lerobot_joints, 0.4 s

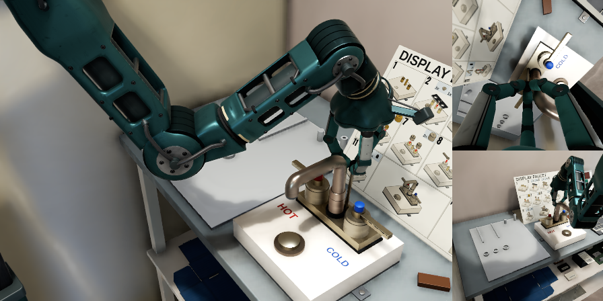R joints 37 21 106 19 -90 159, 462 -238 167, 2 2 -100, -99 16 -2, 8, tips 0 -13 151, 10 6 152, -10 6 151. Torso joints 802. Base. Camera -131 -602 693, 52 61 -59, 74 -67 -4
{"j1.pos": 36.9, "j2.pos": 20.7, "j3.pos": 106.5, "j4.pos": 18.6, "j5.pos": -89.8, "j6.pos": 159.1, "grip.pos": 5, "thumb_x.pos": 0.0, "thumb_y.pos": -13.0, "thumb_z.pos": 151.2, "index_x.pos": 10.1, "index_y.pos": 5.8, "index_z.pos": 151.6, "middle_x.pos": -10.3, "middle_y.pos": 6.0, "middle_z.pos": 151.5, "t1.pos": 801.7, "forward.pos": 0.0, "left.pos": 0.0, "turn_left.pos": 0.0}

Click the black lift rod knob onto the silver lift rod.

{"j1.pos": 36.9, "j2.pos": 20.3, "j3.pos": 104.7, "j4.pos": 18.6, "j5.pos": -87.9, "j6.pos": 158.5, "grip.pos": 20, "thumb_x.pos": 0.0, "thumb_y.pos": 15.1, "thumb_z.pos": 131.9, "index_x.pos": -22.9, "index_y.pos": -15.2, "index_z.pos": 121.6, "middle_x.pos": 22.7, "middle_y.pos": -15.0, "middle_z.pos": 122.5, "t1.pos": 801.6, "forward.pos": 0.0, "left.pos": 0.0, "turn_left.pos": 0.0}
